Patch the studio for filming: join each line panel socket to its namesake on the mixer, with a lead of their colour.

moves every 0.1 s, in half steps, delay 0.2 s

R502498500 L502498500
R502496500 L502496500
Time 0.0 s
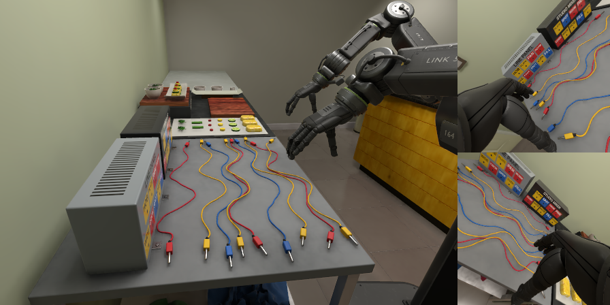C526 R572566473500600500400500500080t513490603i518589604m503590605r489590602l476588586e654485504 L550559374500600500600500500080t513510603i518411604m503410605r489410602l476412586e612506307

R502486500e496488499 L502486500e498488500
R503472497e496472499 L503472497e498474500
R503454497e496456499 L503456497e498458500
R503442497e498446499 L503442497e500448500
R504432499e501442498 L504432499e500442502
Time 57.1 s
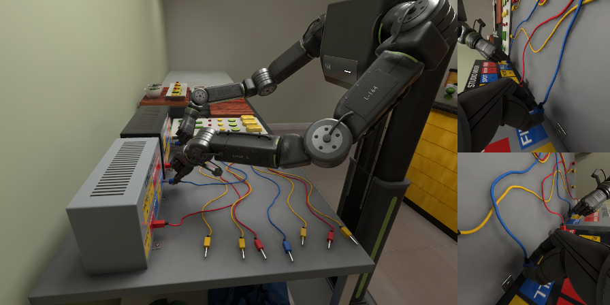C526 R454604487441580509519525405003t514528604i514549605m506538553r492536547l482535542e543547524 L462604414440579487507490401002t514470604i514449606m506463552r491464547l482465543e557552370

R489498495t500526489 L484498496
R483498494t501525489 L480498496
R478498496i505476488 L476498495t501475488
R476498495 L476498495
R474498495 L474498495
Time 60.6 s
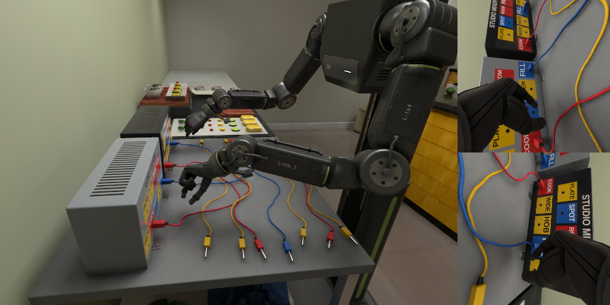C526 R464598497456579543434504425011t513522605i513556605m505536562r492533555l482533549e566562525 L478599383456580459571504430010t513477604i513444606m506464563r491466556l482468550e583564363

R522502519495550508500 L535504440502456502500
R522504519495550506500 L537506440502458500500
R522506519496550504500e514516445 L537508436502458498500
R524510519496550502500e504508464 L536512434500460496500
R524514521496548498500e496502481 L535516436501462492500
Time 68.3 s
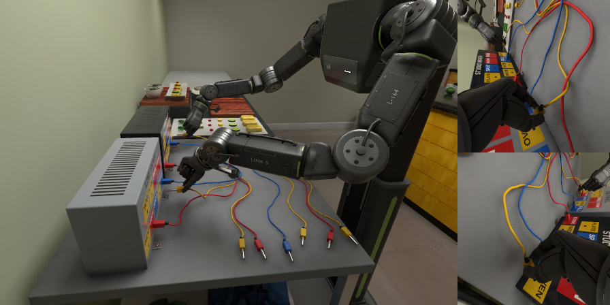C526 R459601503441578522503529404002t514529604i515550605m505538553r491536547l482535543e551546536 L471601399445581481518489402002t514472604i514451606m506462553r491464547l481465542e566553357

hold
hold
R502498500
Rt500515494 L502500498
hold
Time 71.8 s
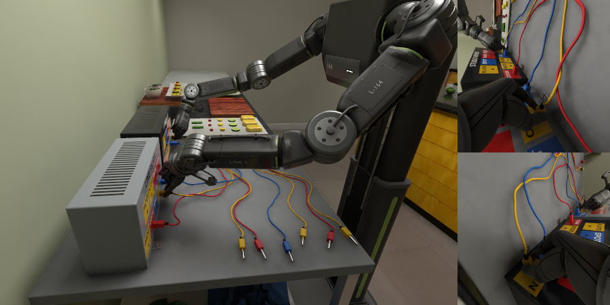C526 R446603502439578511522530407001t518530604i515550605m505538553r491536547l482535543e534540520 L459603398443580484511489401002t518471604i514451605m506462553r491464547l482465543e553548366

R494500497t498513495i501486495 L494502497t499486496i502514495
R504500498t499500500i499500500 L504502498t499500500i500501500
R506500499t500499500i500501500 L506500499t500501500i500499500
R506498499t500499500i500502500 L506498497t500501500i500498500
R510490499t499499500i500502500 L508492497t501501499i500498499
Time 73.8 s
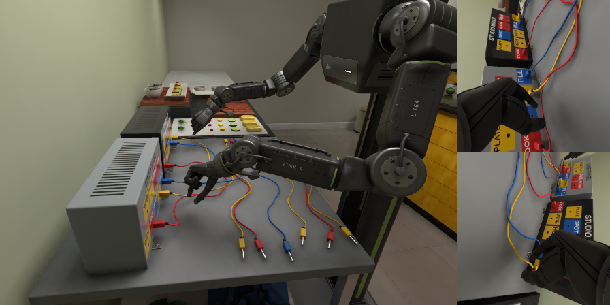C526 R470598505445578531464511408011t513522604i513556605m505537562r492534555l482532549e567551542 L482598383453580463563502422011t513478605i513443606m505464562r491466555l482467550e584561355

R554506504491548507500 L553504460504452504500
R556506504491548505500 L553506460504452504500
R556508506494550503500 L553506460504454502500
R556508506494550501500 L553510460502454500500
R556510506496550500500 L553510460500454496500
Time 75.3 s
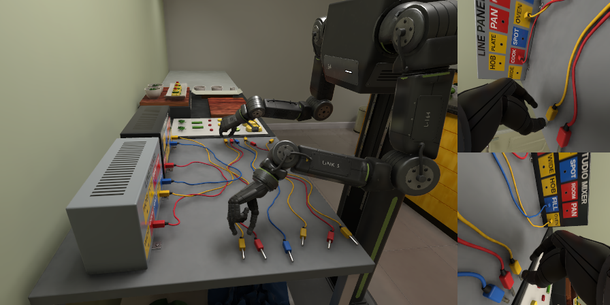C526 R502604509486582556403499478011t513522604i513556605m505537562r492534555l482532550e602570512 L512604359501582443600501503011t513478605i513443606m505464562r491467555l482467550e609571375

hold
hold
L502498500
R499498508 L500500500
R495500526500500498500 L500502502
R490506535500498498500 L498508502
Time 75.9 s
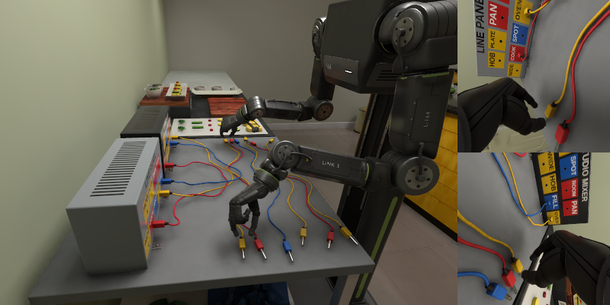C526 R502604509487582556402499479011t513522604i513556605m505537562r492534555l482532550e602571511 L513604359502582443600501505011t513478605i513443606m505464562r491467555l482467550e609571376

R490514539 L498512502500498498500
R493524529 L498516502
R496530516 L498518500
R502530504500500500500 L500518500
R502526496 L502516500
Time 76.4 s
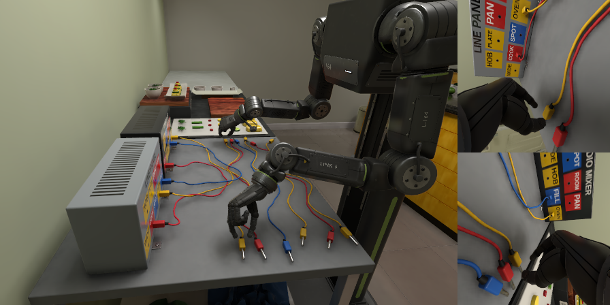C526 R501606515488582556402500478011t513522604i513556605m505537562r492534555l482532550e601570515 L512606359503582443600500506011t513478605i513443606m505464562r491467555l482467550e608571376

R505518489 L502516500
R508508479 L502514500
R509504471e503502488 L502512500
R510500469e501500494 L502508500
R509498475e498500500 L502506498
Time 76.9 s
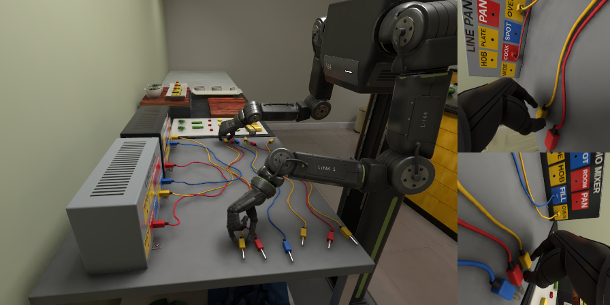C526 R501611514488582556402500478011t512523604i513556605m505537562r492534555l482532550e601570513 L512610359504582443600500506011t513478605i513443606m505464562r491467555l482467550e608571377

hold
hold
R502498498
hold
hold
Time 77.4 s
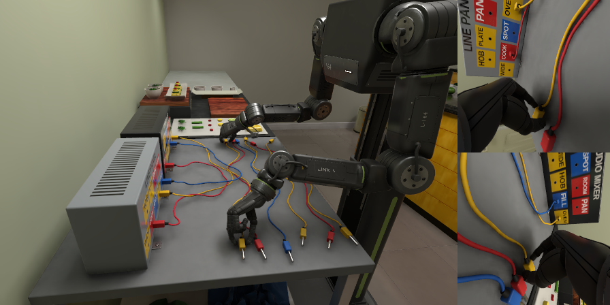C526 R502611510488582556402500478011t513523604i513556605m505537562r492534555l482532550e601570513 L512611359504582443600500506011t513478605i513443606m505464562r491467555l482467550e608571377

Rt500504500i501494500 Lt500495500i501507500
R502500500 L502500500
Rt500504500 Lt500495500i501507500
Rt500504500i500494500 Lt500495500i501507500
R502500500t500504500i500499500 Lt500497499i500505498
Rt500503499i500495498 Lt501491497i501511496m500500499r500499499l501500498
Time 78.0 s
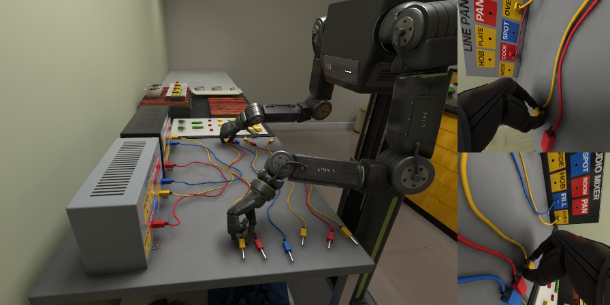C526 R502611510488582556402500478005t513526604i513551606m505537562r492534555l482532550e601570513 L512611359504582443600500506004t513474605i513449606m505464562r491467555l482467550e608571377

Rt501509497i502490496m500500498r500500499l500501498 Lt502485494i503516493m500500497r500500497
Rt502514495i503484494m500500497r500500497l501500498 Lt502483493i503516493
Rt502515495i503484494 Lt502482494i503516493m500500497r500500498l501500498
Rt501516495m500500497l501500498 Lt502483494m500500497r500500498
Rm500500497r500500498l501500498 Lr500500498l500500498
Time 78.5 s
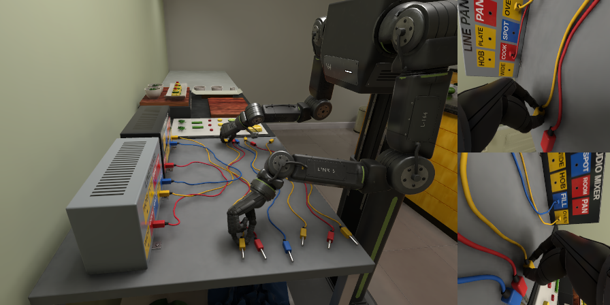C526 R502611510488582556402500478003t513527604i514549605m505537560r492534553l482533549e601570513 L512611359504582443600500506002t513472604i515451605m505464560r491466553l482467548e608571377

Rr500500498 Li500517493m500500497r500500498l500500498
Rt502515495m500500497r500500498l500500498
Lt504484495m500500497r500500498l500500498
Rm500500498r500500498l500500498
Rm500500498r500500498
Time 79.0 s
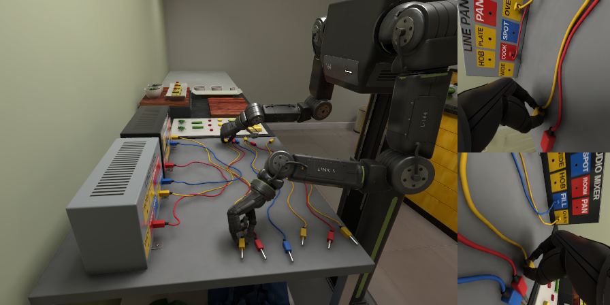C526 R502611510488582556402500478002t512528604i514549605m506537556r492534551l483533546e601570513 L512611359504582443600500506002t511472604i514451606m505464556r492467550l482467546e608571377

Lt504483494i503516493m500499498r500499498l500499499
R502494500 L502492500
R502486500500498500500m500501499r500501499l500501499 L502484500500502500500
R502470500500492500500 L502470500498510498500
R500458496500484498500 L502458500496516498500r500499499l500499499
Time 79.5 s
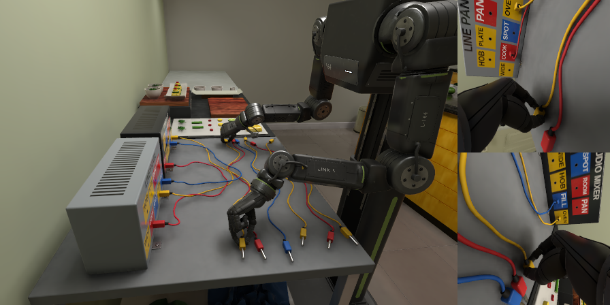C526 R502611510488582556402500478002t513528604i514549605m506537554r492533549l482533544e601570513 L512611359504582443600500506003t513473604i515452605m505463553r492466548l482466544e608571377

R495454487502474498500 L496454500497526494500
R489458477502466496500t503515495r500501499l500501499 L488458499495534491500
R478468461505462494500 L478468496495540487500
R470476448505458492500 L471478493494542485500
R462482439505456492500 L467482492494544483500
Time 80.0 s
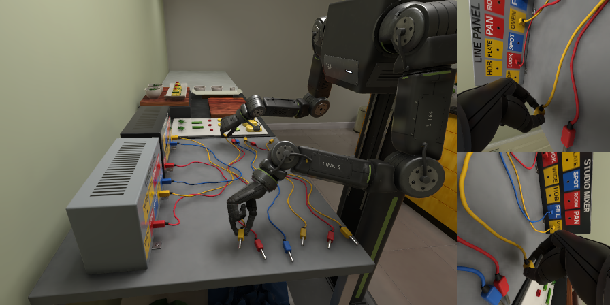C526 R501603507480581555407502464003t513528604i515549605m506538553r492535548l482534543e600569518 L510603359498581441599496490003t514473604i515451605m505463553r492465547l481465543e608570371

R461484437505456492500 L465486490496544483500
R461486437505456492500 L465486492496544483500
R461486435505456492500 L465486492496544483500
R461486435503456492500 L467486492496544483500
R461488435503456492500 L467486490496544483500
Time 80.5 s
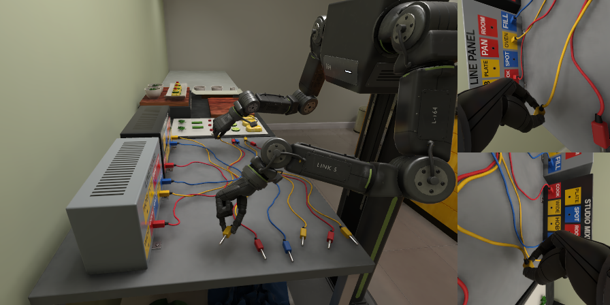C526 R492600494469580550423509437003t513528604i515549605m506538553r492535547l482535543e589567524 L503600357488579440590483461003t514473604i515451605m505463553r492465547l481465543e601565358

R461488435501456494500 L465488490495544487500
R459490435500454496500 L463490490495544489500
R459494433498454498500 L463494490497544494500
R457496433498454500500 L463496490498546498500
R457498433496454502500 L463496490500546500500
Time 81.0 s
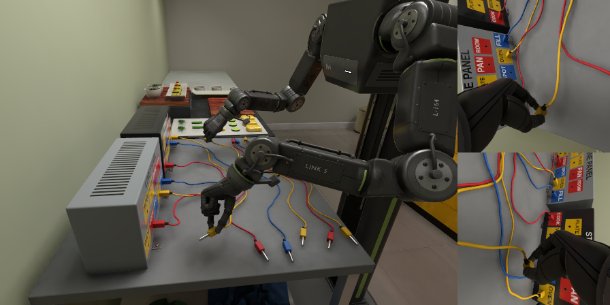C526 R483598480458581540447514417003t513528604i515549605m506538553r492535547l482535543e575565525 L495598355477578442571473436003t514473604i515451605m505463553r492465547l481465543e592558348

R457498433496454502500 L463498490500548502500
R457498433496454502500 L463498490500546502500
R457498433496454502500 L463500488498546502500
R457504439496456502500 L463502488498546500500
R458512447496456502500t503516494r499501500 L461508488498546500500
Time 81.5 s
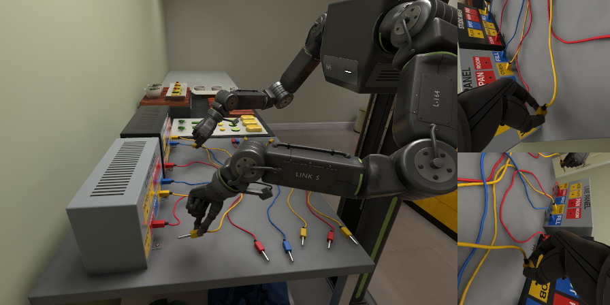C526 R474598466447581524476513404003t513528604i515549605m506538553r492535547l482535543e561561523 L486598354460578452546472416003t514473604i515451605m505463553r492465547l481465543e586552342

R458522461498460502500 L461518492498542498500
R460528475498464500500 L462528494498538498500
R469528490500472500500 L470526497496530498500
R480520498498480500500 L480522498496522498500
R490512499 L490510501498512500500
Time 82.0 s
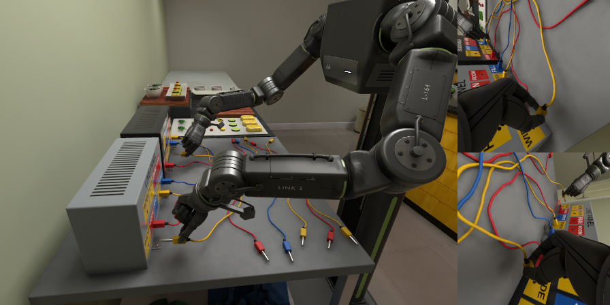C526 R464602456442581506505511401003t514528604i514549605m506538553r491536547l482535543e549555517 L477601352448578465519470406003t514473604i515451605m505463553r492465547l481465543e576547341

L498504502
hold
hold
Lt504483494i501516494r500499500
R502498502
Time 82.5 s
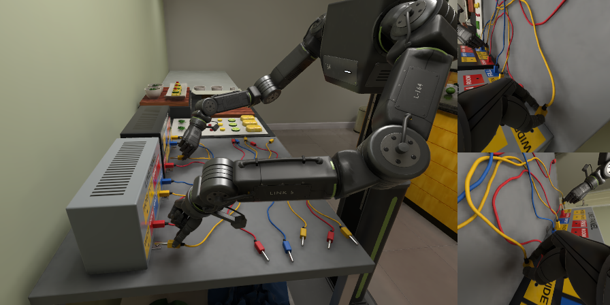C526 R462604455442581502512511401003t514528604i514549606m506538553r491536547l482535543e545553515 L475604351446578468512469406003t514473604i515451605m505463553r492465547l481465543e572547344

hold
hold
R504498502
L504498500t500484494i501517493
hold
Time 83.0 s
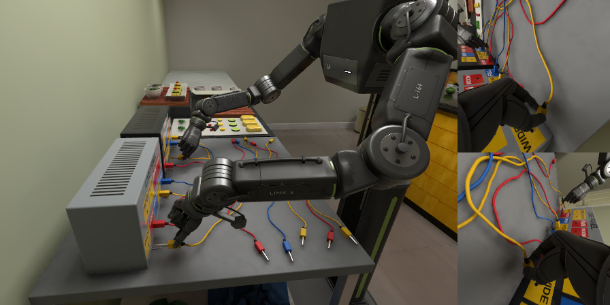C526 R462604455442582502512511401003t514528604i514549606m506538553r491536547l482535543e545553515 L475604351446578468512469406003t517472604i515451606m505463553r492464547l481465543e572547344

hold
hold
R502498502502498498500 L500498502500506496500
R498496502 L494496499501514490500t499484494
R494496501500496496500 L490492499502520486500
R490496501 L488490499502522486500
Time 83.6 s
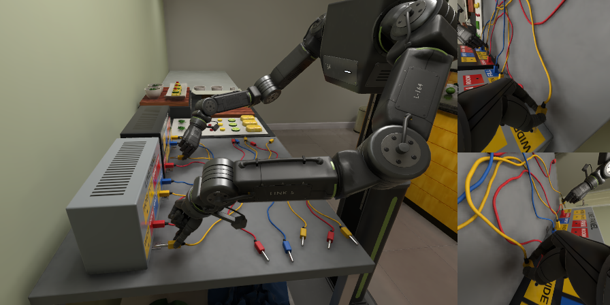C526 R462604455442582502512511401003t514528604i514549606m506538553r491536547l482535543e545553515 L475604351446578468511469406002t517472604i513451606m505463552r492464547l481465543e571547344

R490496501 L488492501501518488500
R490496501 L490494501t498484494
R492496499 L490496501
R492498499 L490496501
R494500499 L490498501
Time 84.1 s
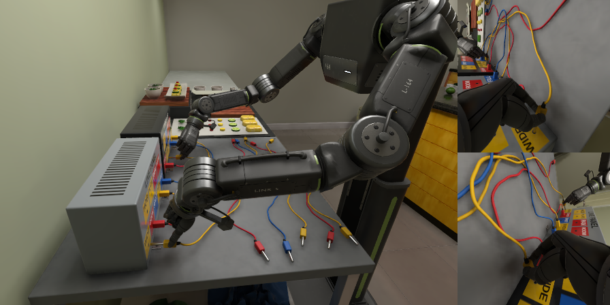C526 R460604455444583501514511402003t514528604i514549606m506538553r491536547l482535543e543552514 L472603351449583476496470405002t516472604i513451606m505463552r492464547l481465543e563543346

R492500501 L492498499498500500500
R494498501 L494498501
hold
hold
Rt501514495i502484493
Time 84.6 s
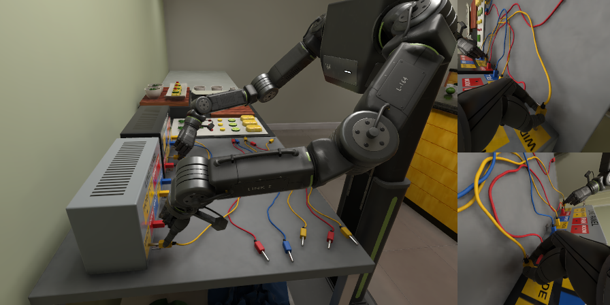C526 R458604455444583501514511402003t514528604i514549606m506538553r491536547l482535543e542551512 L470603351450583476496469405002t515472604i513451606m505463552r492464547l481465543e560542348

Lt498484495
hold
hold
hold
hold
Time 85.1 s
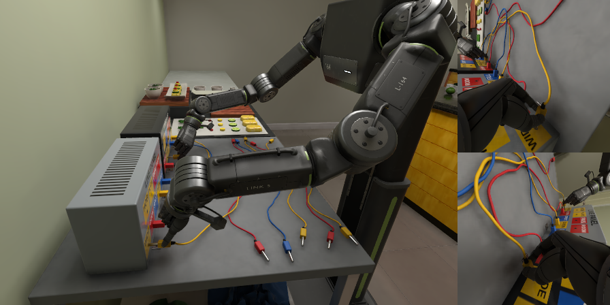C526 R458603455444583501514511402003t514528604i516549605m506538553r491536547l482535543e542551512 L470603351450583476496469405003t514472604i513451606m505463552r492464547l481465543e560542348

L504496502
hold
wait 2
R498498500t502518493i501482492 L498498502t498481492i504520491
R494498499t502524489i502476488 L494498501t499475489i505526487
R488498499t503525489 L488500501t499474488i505526486
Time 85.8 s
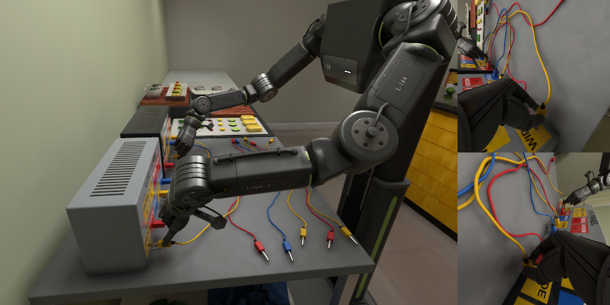C526 R458603455444583501514511402003t514528604i516549605m506538553r491536547l482535543e542551512 L470603351450583476496469405003t514472605i513451606m505463552r492464547l481465543e560542348

R484498498i505475488 L484500500i505527486
R480498500 L478500500t499475489
R476500499 L474498499t499476489
R474500499t501525489 L472500499
R474500499 L472498499
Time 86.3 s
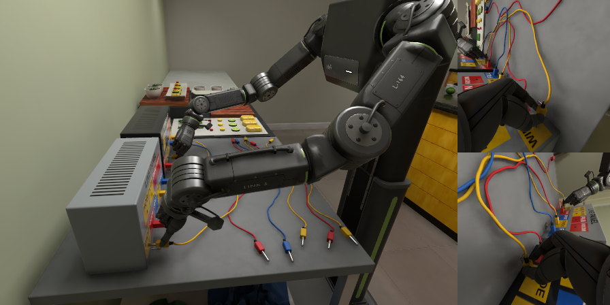C526 R456603455444583501514511402002t515528604i513549605m506538553r491536547l482535543e540550509 L468603351450583476496469405002t514471604i514451606m505463552r492464547l481465543e557541351

R472498499 L468500498
R468500498 L466502496t499476489i504527486
hold
hold
Rt498525489
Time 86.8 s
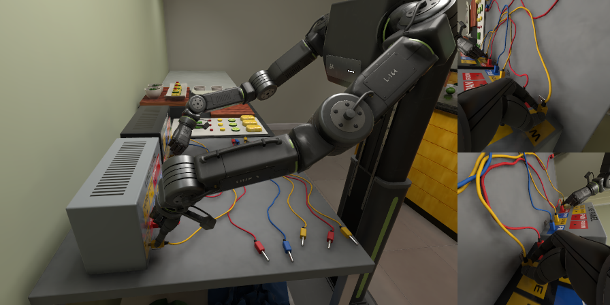C526 R454603454444583501514511402002t517528604i513548605m506538553r491536547l482535543e537547505 L465602350450583476495470405001t517471604i514451606m505463552r492464547l481465543e549537356

hold
hold
R496500502t498513495i502487495 L494502499t499487496i502514495
R504500502t501500500i500499500 L506500503t499500500i500501500
R506500503t500499500i500501500 L508500503t500501500i500499500
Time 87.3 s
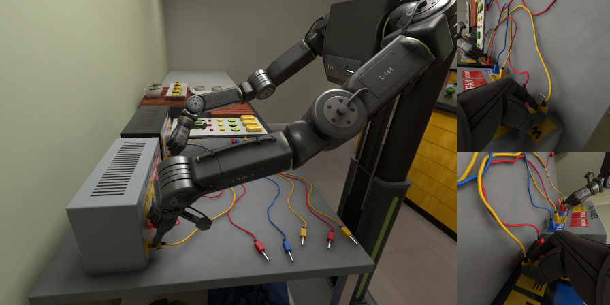C526 R452603454444583501514511402002t517528604i513548605m506538553r491536547l482535543e536547504 L464603350450583476495469405001t518471604i514451606m505463552r492464547l482465543e548536357

R506498503t501499500i500502500 L508500503t500501500i499499500
R510490503t500498500i500502500 L510494503t500501500i500498500
R516482504t500498500i500502500 L514486504t500502500i500497500
R525472509498504500500t498496500i499505500m500499503r500500501l500500502 L522476504502498500500t498505500i499494499m500501504r500500502l500501503
R536466516498510500500t497498500r500498505l500499503 L530470505502494502500t495505500i498496499m500501506r500501503
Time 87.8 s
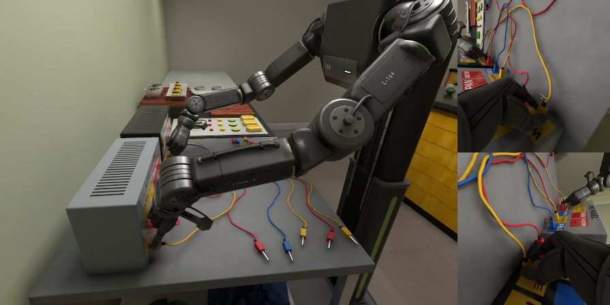C526 R452603454444583501514511402006t517525604i513551606m506538553r491536547l482535543e537548507 L464603351450583476495469405005t518474604i515449606m505463552r492464547l482465543e552539353

R549470528494520501500m500499506r500499504l501498505 L543470509502488502500t495502500m500501507r500502506l501502505
R558478539492530503500t498500500m500500503l500499503 L557474512504482504500m500500505l500500503
R563490549488538503500m500500502r500498503l500500503 L571484516503476506500m500500502r500500503
R566496554488542503500t499500500m500500502r500498503l500500502 L578492519505470507500m500500502r500500502l500500501
R568502556490546503500 L582500521507466509500m500500502r500500502l500500501
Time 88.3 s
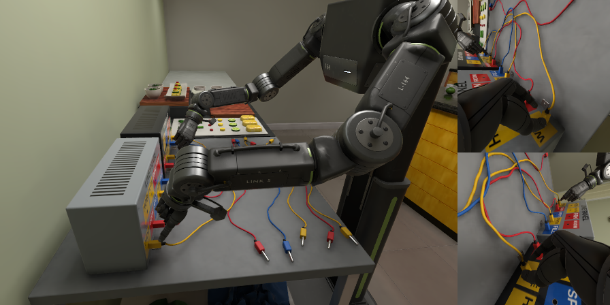C526 R460598458444583505504509400011t514523604i512556606m506537558r491535551l482533547e545552517 L470598352450583473501470405011t513478604i513444605m505464559r492466552l482467547e563542346

R568506556491546505500l501500501 L584504521507464509500l501501502
R568508558493548505500m500500502r500501501l501500501 L586506522507464509500
R568508558493548505500 L586508522507464507500r500500501
R568506558494548503500e605538498 L586508524507462507500
R568506558496548504500m499500502 L584508523507462509500
